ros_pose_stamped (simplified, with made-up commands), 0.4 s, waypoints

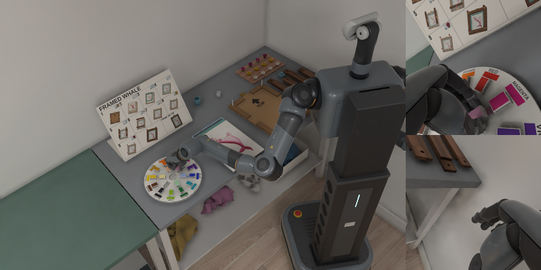R 292 -171 819, 1 1 -100, 92 -39 1, 96, tips 17 -13 122, 29 106 123, 6 107 125, -18 107 121. L 142 731 833, -1 -1 -100, -60 -80 1, 15, tips 17 -31 123, 25 -62 125, 6 -63 124, -14 -42 56. Base. Camera -1047 619 2252, 69 -1 -72, -12 -99 -10
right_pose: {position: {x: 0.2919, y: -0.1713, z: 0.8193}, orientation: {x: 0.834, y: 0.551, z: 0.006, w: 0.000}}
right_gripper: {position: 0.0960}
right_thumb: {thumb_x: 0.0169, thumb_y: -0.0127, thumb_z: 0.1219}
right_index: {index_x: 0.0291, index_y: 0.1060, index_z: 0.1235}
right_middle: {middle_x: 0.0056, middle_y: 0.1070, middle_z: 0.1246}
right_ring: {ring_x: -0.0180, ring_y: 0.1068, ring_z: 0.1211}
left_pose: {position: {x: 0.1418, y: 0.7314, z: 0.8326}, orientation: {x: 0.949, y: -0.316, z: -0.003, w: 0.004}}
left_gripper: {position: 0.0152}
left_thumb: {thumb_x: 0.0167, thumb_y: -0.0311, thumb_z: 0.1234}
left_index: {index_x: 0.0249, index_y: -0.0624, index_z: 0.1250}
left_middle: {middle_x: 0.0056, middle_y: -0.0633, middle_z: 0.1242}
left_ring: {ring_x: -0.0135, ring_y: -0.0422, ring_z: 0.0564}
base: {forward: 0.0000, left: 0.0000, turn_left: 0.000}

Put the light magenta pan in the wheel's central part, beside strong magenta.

right_pose: {position: {x: 0.2918, y: -0.1721, z: 0.8193}, orientation: {x: 0.834, y: 0.551, z: 0.006, w: 0.000}}
right_thumb: {thumb_x: 0.0168, thumb_y: -0.0127, thumb_z: 0.1219}
left_pose: {position: {x: 0.1418, y: 0.7315, z: 0.8315}, orientation: {x: 0.946, y: -0.323, z: -0.002, w: 0.003}}
left_gripper: {position: 0.0198}
left_thumb: {thumb_x: 0.0169, thumb_y: -0.0280, thumb_z: 0.1235}
left_index: {index_x: 0.0250, index_y: -0.0653, index_z: 0.1249}
left_middle: {middle_x: 0.0056, middle_y: -0.0653, middle_z: 0.1242}
left_ring: {ring_x: -0.0134, ring_y: -0.0423, ring_z: 0.0563}
base: {forward: 0.0000, left: 0.0000, turn_left: -0.001}
